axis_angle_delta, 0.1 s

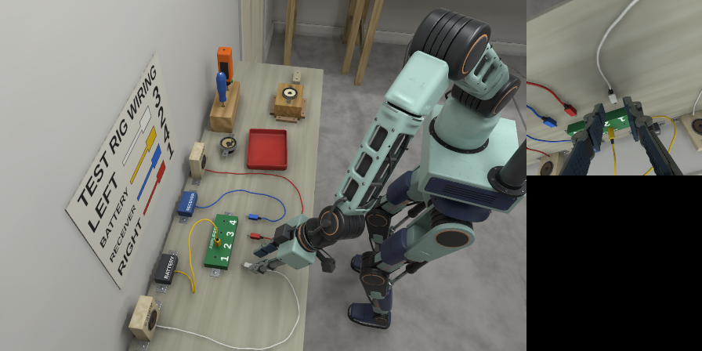R 434 442 57, 56 4 -83, -7 100 1, 32. Camera 310 846 902, 18 -60 -78, -95 -31 2

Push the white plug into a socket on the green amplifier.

position: 0.1 0.0 0.0; rotation: -0.50 -0.76 0.41 0.4
